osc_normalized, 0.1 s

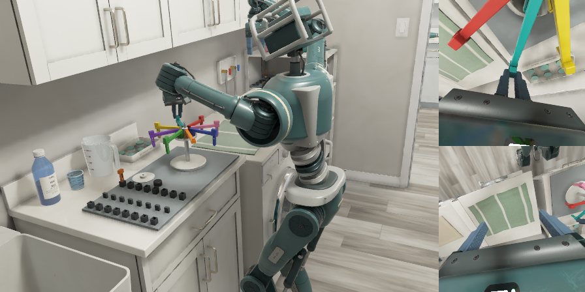R 346 -331 419, 0 0 -100, 0 100 0, 110. L 557 11 190, 30 -25 -92, 64 76 0, 13. Base. Camera -471 1254 680, 51 -77 -37, -85 -53 -6

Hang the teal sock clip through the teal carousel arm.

[0.000, 0.000, 0.000, 0.000, 0.000, 0.000, -1.00, -0.001, 0.000, -0.002, 0.000, 0.000, 0.000, 0.53, 0.000, 0.000, 0.000]
